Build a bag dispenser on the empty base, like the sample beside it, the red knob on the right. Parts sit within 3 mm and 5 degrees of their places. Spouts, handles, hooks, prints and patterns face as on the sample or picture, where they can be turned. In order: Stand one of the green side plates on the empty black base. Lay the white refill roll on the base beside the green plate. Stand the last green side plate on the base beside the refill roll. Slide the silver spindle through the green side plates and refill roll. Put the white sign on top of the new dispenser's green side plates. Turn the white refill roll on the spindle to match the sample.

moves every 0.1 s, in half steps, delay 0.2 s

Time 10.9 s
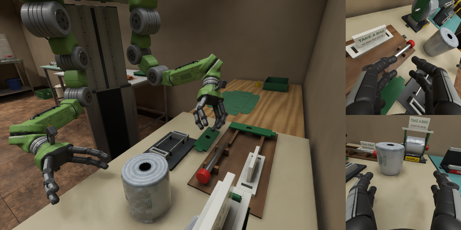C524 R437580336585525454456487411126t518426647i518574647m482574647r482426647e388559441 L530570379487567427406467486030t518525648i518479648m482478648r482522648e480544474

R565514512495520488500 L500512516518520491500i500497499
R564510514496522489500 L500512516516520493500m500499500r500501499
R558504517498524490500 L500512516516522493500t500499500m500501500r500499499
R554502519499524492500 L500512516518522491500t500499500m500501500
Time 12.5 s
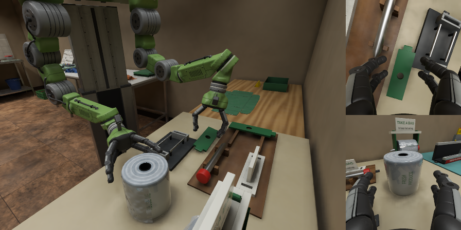C524 R470580346553519417416500446126t518426647i518574647m482574647r482426647e372551436 L531582393477596482407484532072t518544646i518456647m482456647r482543646e492535459

L498510514516520493500
L497512516518520494500
L498510514516518493500
L497510513514516493500
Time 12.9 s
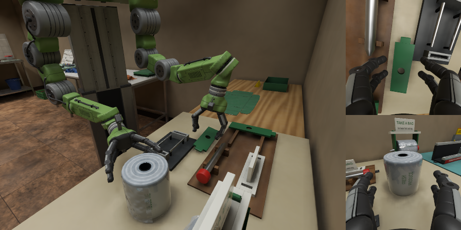C524 R470580346552519417416500447126t518426647i518574647m482574647r482426647e372551436 L531585396481598497411484544072t518544646i518456647m482456647r482543646e493534456

L498506509511512496500
L499504507507508498500
L499500504504504498500
hold
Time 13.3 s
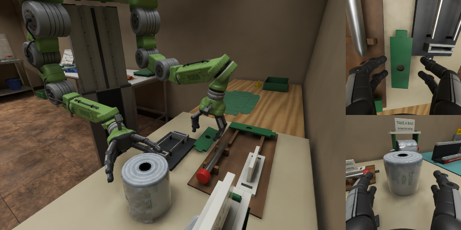C524 R470580346552519417416500447126t518426647i518574647m482574647r482426647e372551436 L531587398484598508416482551072t518544646i518456647m482456647r482543646e492533454

hold
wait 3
R497498503
hold
hold
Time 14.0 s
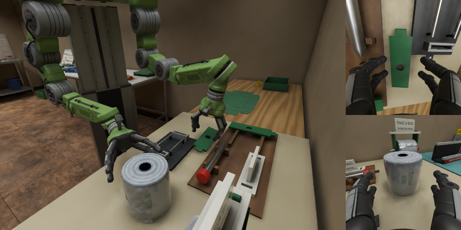C524 R470580346553519417416500446126t518426647i518574647m482574647r482426647e372551436 L531587399485598510416482552072t518544646i518456647m482456647r482543646e492533453

L497504503
L497512503
L496520505
L496524505
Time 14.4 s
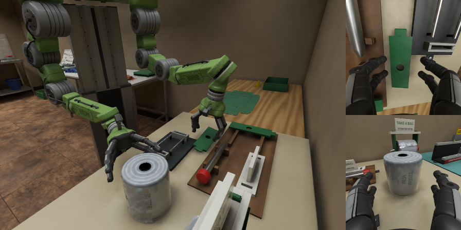C524 R470580346553519417416500446126t518426647i518574647m482574647r482426647e372551436 L531587399485598509416482552072t518544646i518456647m482456647r482543646e492533453

L493522505
L492518506
L492512506
L492508506e495514506
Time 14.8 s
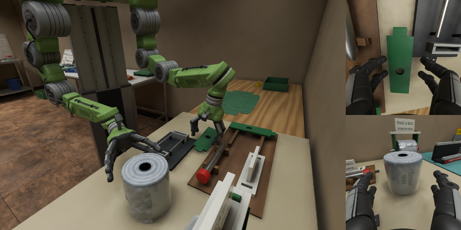C524 R470580346553519417416500446126t518426647i518574647m482574647r482426647e372551436 L530593400485598509416482552072t518544646i518456647m482456647r482543646e492536454

Re503496500 L491506508
L488504511
L486504514i500501500
L486504517
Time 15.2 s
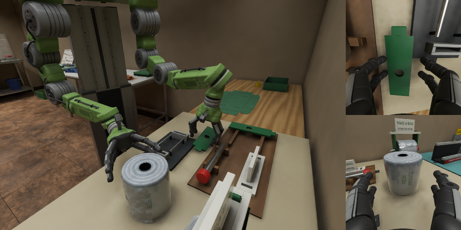C524 R470580346553519417416500446126t518426647i518574647m482574647r482426647e372551436 L528594401485599509416483552073t518544646i518455646m482456647r482543646e490538455

L486504517i500502500
L487502515
L487502513i500503500
L490502509
